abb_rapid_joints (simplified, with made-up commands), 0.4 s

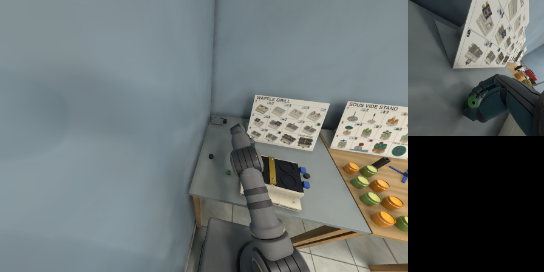R joints -27 63 -26 63 -17 51 90, 626 25 15, 0 0 -100, 44 -90 0, 20, tips 13 20 105, 21 53 106, 5 54 105. Torso joints 580. Base. Camera 19 177 694, 69 15 -71, 21 -98 0
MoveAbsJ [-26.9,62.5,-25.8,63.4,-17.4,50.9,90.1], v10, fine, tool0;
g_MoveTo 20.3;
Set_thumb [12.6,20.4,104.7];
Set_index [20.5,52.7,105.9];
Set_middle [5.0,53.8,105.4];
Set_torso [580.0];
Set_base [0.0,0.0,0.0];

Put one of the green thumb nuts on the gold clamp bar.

MoveAbsJ [-26.9,61.2,-25.8,63.8,-17.5,51.4,89.3], v20, fine, tool0;
g_MoveTo 4.3;
Set_thumb [15.6,51.3,92.7];
Set_index [17.5,36.4,99.6];
Set_middle [4.8,39.7,99.3];
